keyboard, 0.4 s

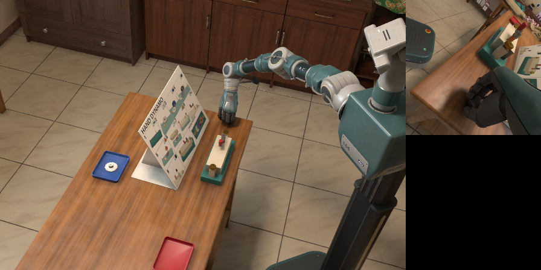R 206 1466 1587, 0 100 1, -12 1 -99, 11, tips 15 31 125, 22 58 125, 4 56 125, -12 52 122, -27 54 109. Base. Camera 1481, 4 70 71, 100 -6 0

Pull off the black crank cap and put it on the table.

> a1 r19 s1 z27 thumb 0 -11 0 index 0 13 0 middle 0 15 0 ring 0 18 0 little 0 14 0
